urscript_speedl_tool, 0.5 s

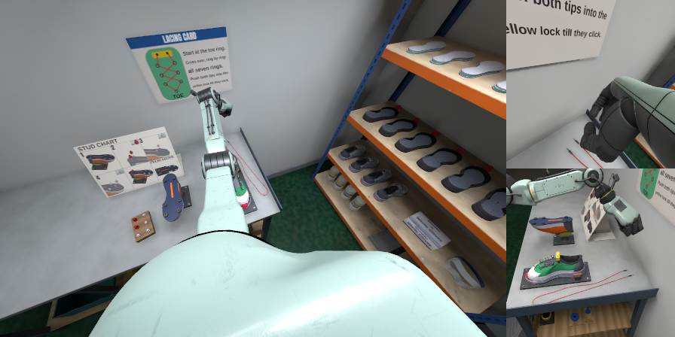R -194 607 811, -27 94 21, 60 0 80, 2, tips 22 41 129, 24 72 131, 8 52 90, -14 48 80. Base. Camera 862, 0 81 59, 100 0 0

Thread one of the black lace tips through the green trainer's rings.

speedl(in_tool([-0.013, 0.000, 0.038, 0.00, 0.00, 0.00]), a=5)
rq_move(249)
set_thumb([0.000, 0.000, 0.000])
set_index([0.000, 0.000, 0.000])
set_middle([0.000, 0.000, 0.000])
set_ring([0.000, 0.000, 0.000])
set_base([0.000, 0.000, 0.000])
